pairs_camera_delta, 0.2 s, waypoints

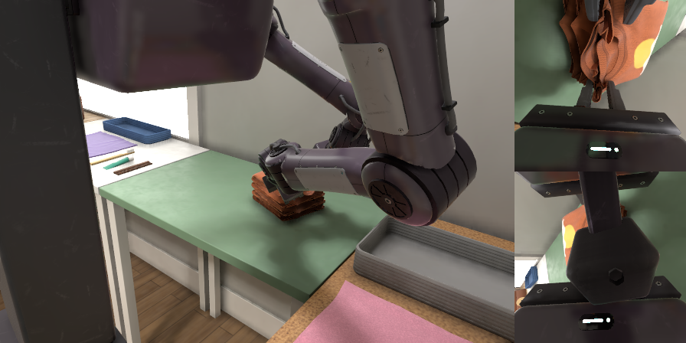R 73 42 935, 14 31 94, 41 84 -34, 24. L 161 26 993, -18 45 87, -41 -84 35, 24. Base. Camera 482, 2 -93 -38

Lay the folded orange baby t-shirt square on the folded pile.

R: position x=+4 y=-1 z=-8 rotation rx=+0.0 ry=+0.0 rz=+0.1 | L: position x=+5 y=-1 z=-8 | base forward=+0 left=+0 turn_left=+0.0
